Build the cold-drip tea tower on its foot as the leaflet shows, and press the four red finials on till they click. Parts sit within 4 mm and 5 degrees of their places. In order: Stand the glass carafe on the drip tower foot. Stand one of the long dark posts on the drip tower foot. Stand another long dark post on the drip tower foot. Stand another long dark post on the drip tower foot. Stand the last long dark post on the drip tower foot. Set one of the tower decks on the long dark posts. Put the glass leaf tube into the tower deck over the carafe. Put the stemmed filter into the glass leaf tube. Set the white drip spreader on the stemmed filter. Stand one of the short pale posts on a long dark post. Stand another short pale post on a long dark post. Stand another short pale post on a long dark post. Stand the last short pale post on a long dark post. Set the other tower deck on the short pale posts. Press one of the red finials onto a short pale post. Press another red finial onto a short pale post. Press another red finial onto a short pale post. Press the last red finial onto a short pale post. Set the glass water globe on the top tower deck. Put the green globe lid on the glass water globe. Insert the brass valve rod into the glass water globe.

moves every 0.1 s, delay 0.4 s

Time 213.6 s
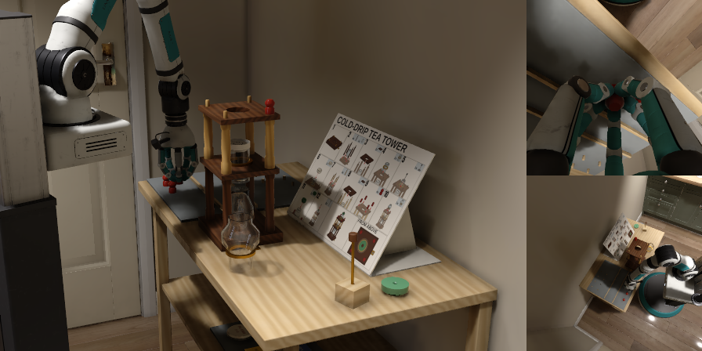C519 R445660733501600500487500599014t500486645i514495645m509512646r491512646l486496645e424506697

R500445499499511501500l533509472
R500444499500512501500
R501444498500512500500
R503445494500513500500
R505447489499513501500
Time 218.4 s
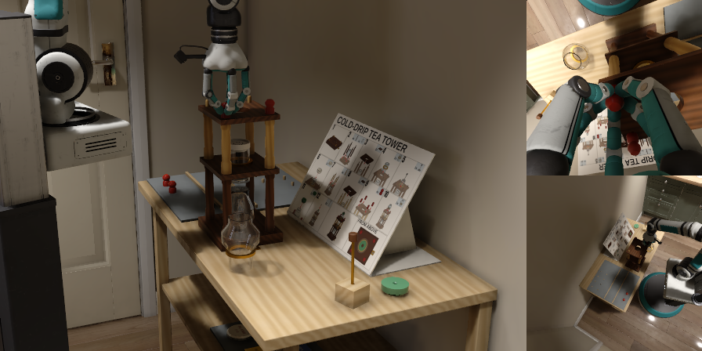C519 R483596655500600500576500565014t500486645i514495645m509512646r491512646l486496645e393485647

R500501499
R500500500
hold
hold
hold
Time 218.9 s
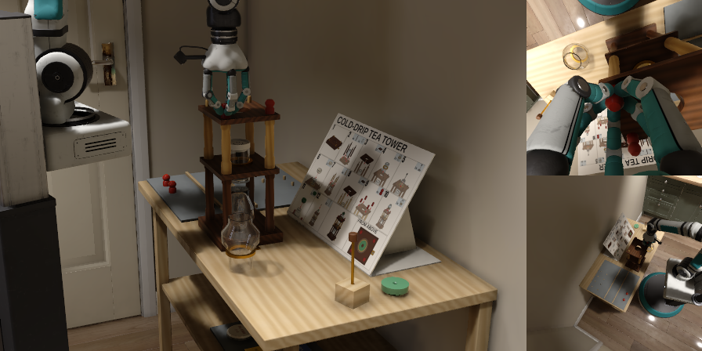C519 R483596655500600500576500565014t500486645i514495645m509512646r491512645l486496645e393485647

R500500499t500514492i480507487m487482487r513482487l520506487
Rt500501500i499500500m500499500r500499500l501500500
Rt500499500i501500500m500501500r500501500l499500500
Rr500500499
Rt500500499i500500499m500500499r500500499l500500499
Rt500500499i500500499m500500499r500500499l500500499
hold
R500494500t500497499i503499499m502503499r498503499l497499499
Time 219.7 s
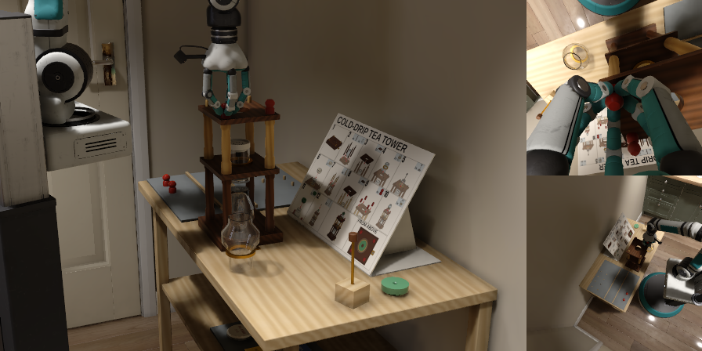C519 R482596655500600500576500565017t500484646i515494646m510513647r490513646l484495646e393485647

R500485500500499500500t500491500i508498500m506508500r495508500l492497500
R498473503500498500500t500485501i514496501m509512500r492512501l486495501
R495465509500498500500t500486502i514496502m509512501r492511501l486495501
R489467522500496500500t500490501i511497501r494509501l489496501
R483477535500494501500i506499501
R480492543500493501500
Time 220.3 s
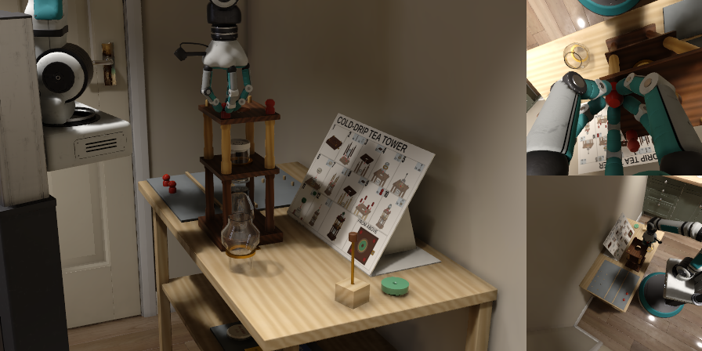C519 R483593655500600500575500566026t500479645i519493645m512517645r487517645l480494645e392486647

R479506546501492500500r499501500l499500500
R479514546501490500500
R478517546501489501500
R478519546501489501500
R478519545501488500500
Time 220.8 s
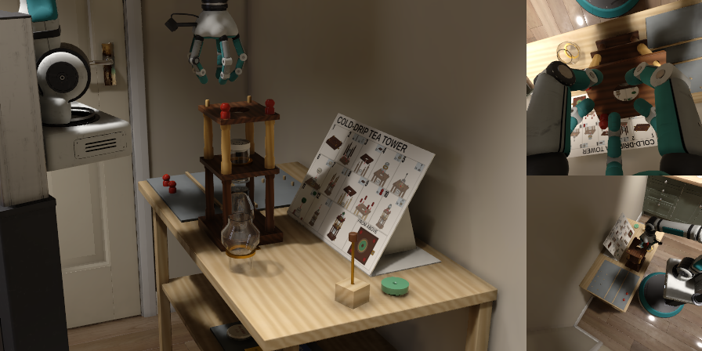C519 R476580669500600499569500572055t500464646i534489647m521529646r479529646l466489646e382486644

R479519545501487500500
R479519545501486501500
R479519546501486501500
R479519546501486500500
R479519545501485500500
